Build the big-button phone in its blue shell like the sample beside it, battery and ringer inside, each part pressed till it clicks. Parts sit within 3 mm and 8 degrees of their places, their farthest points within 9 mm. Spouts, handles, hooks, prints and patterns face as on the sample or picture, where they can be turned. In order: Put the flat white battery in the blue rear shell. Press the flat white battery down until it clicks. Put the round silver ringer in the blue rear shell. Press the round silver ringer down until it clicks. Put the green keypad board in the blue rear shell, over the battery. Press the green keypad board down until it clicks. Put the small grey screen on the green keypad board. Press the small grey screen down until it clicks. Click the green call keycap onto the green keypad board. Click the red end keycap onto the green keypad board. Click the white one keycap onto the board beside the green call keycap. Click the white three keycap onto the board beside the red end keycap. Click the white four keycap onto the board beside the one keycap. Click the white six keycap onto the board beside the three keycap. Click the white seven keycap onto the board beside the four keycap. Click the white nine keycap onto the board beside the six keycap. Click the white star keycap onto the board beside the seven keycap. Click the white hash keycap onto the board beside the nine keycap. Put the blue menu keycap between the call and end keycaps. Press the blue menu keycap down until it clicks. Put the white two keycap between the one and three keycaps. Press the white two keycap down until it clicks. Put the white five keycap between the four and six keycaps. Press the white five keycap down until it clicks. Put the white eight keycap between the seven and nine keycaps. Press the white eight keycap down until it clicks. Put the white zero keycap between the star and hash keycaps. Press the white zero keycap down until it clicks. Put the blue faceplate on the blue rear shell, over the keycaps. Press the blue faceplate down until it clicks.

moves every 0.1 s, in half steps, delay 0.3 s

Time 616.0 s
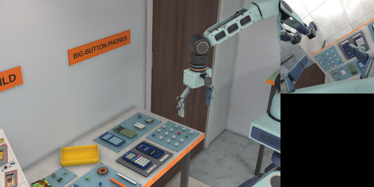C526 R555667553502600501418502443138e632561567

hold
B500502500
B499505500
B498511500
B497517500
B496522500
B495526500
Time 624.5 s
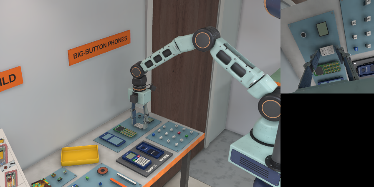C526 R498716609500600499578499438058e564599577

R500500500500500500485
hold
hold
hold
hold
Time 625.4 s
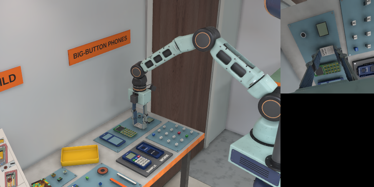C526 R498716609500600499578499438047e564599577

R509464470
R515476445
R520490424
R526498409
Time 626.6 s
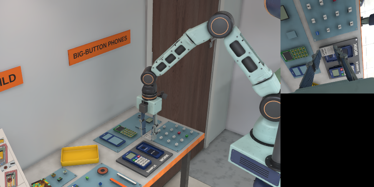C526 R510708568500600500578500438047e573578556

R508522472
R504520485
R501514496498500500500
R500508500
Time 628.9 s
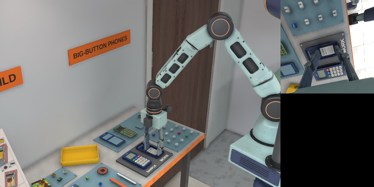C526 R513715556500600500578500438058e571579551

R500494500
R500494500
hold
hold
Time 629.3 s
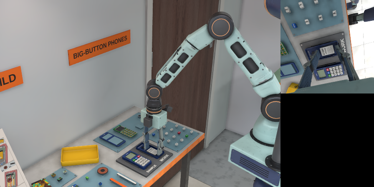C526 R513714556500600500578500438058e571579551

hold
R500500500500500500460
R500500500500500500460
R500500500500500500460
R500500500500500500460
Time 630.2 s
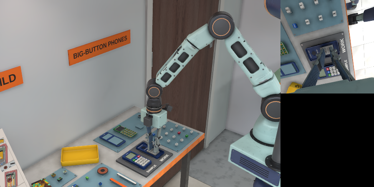C526 R513714556500600500578500438005e571579551

R500502500
R500504500
R502512500
R502522500
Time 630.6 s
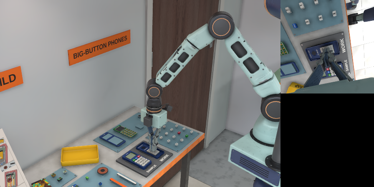C526 R513714556500600500578500438000e571579551

R502526500
R502532500
R502538500
R504540499
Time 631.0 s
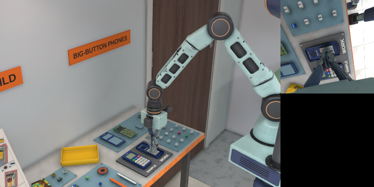C526 R513716556499600500578500438000e570579551

R502530500
R500512500e495504493
R500504500
hold
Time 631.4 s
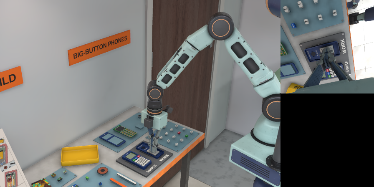C526 R513716556499600499578500438000e570580552

hold
R500498500
R500492502
hold
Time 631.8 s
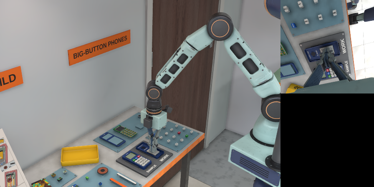C526 R513716556500600500578500438000e570580550

hold
R500500498
hold
R500498500500500500526
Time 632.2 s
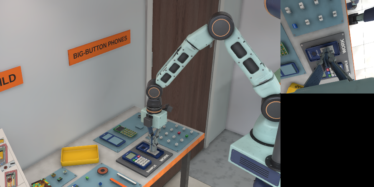C526 R513715556500600500578500438000e571579550

R500484500
R498470502500502500500
R496466515500508500500
R495474529500516500500
R491486546500526500500
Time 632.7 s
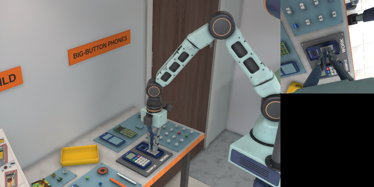C526 R513711556500600500578500438021e573577550

R489496556500534500500
R488500563500538500500
R488502563500536500500
R488500563500536500500
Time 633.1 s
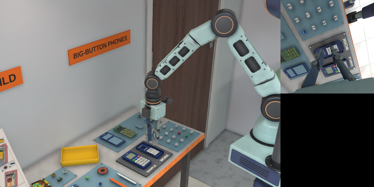C526 R511708565500600500565500424026e573577552

R486500563502538500500
R486500563502538500500
R486500565500536502500
R488502563500536500500
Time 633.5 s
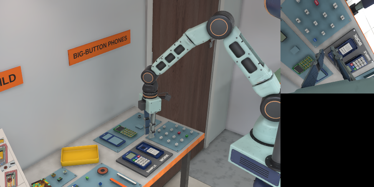C526 R508708579500600499542499409026e571581556

R488500563502538500500
R488500561502538500500
R488500563500536502500
R488502563500536502500
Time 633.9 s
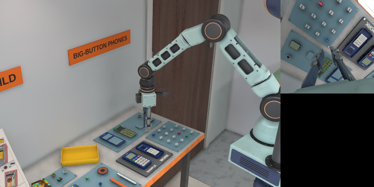C526 R506708593500600500515500401026e568585561

R488502563500536500500
R488500563500536500500
R488500563502536500500
R488500561502536500500
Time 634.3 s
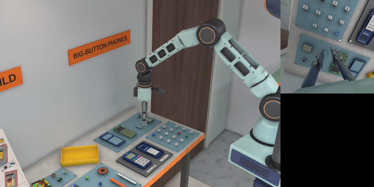C526 R503708606500600499487499401026e565591566

R486500563500538502500
R488502563500536502500
R488502561502536500500
R490508548502530500500
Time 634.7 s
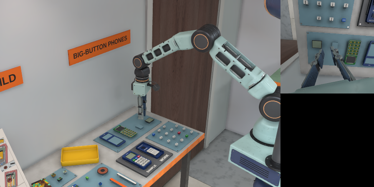C526 R500708620500600499460499408026e562598572

R492516538500522500500
R496520525500514502500
R496520515502508502500
R499514506
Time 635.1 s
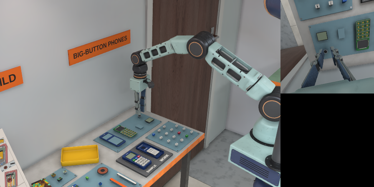C526 R498709631501600499441500420026e559608577

R498508500500500500500
R500504500
R500502500
hold
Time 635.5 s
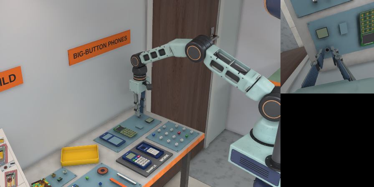C526 R498713633500600500438500422026e558610578

hold
R500506500
R500512500
R500514500
R500512500
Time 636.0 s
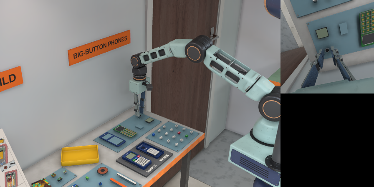C526 R498713633500600500438500422026e558610578

R500508500
hold
hold
hold
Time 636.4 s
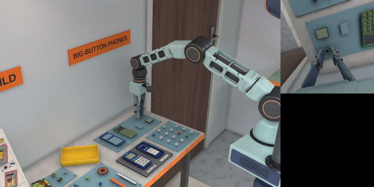C526 R498716633500600500438500422026e558612579

R500500502500500500486
hold
R500500500
hold
hold
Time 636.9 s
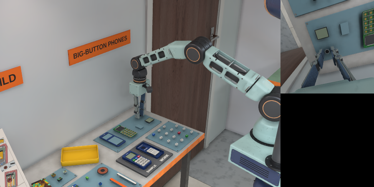C526 R498716633500600500438500422020e558612579

R500500500500500500494
R500490500
R500472500
R500460488
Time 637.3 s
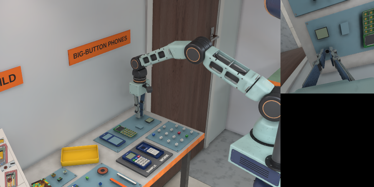C526 R498716633500600500438500422016e558612579

R503464467
R505476441
R507488416
R506498402e504446437
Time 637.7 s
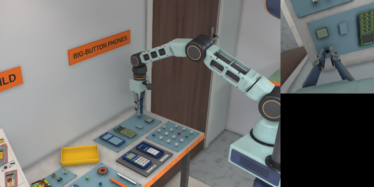C526 R498710631500600500438500422016e559606576

R508500397
R508500397
R508500397
R506500400
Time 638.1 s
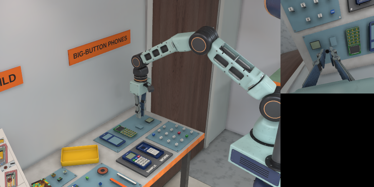C526 R499708613500600500438500422016e560594564

R508500397
R508498399
R508500397
R506504410
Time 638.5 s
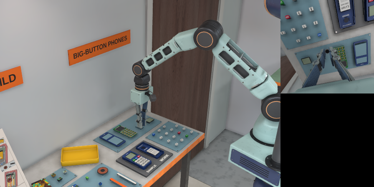C526 R501708590500600500438500422016e563587552

R505514428
R502520451
R503524471
R502522486
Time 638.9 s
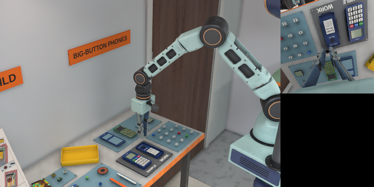C526 R502708570500600500438500422016e564583542

R501514496
R500506500
hold
hold
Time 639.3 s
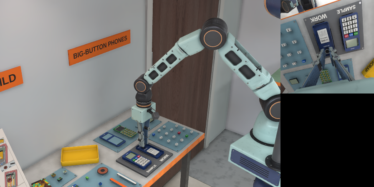C526 R503713564500600500438500422016e563584541

hold
R498506500
R498510502500500502500
R500510502
R502506500
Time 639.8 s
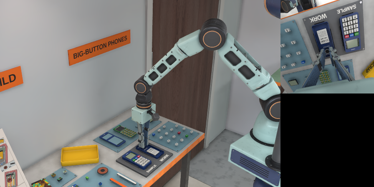C526 R503714564500600500438500422016e562584541

R500504498
hold
R498502500
hold
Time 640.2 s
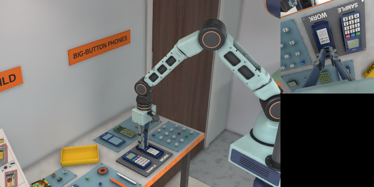C526 R503715564499600500438499422016e562585541

hold
R500500500500500500510
hold
hold
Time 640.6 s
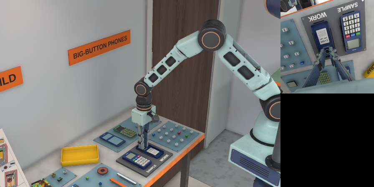C526 R502716564499600500438500422016e562585541

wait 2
R500500500
R500496500
R500496500
R500496500
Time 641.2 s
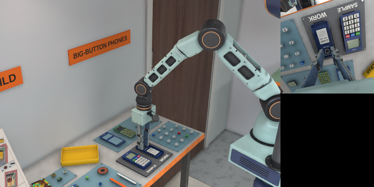C526 R502715564499600500438499422026e562585541

hold
R500498500
hold
hold
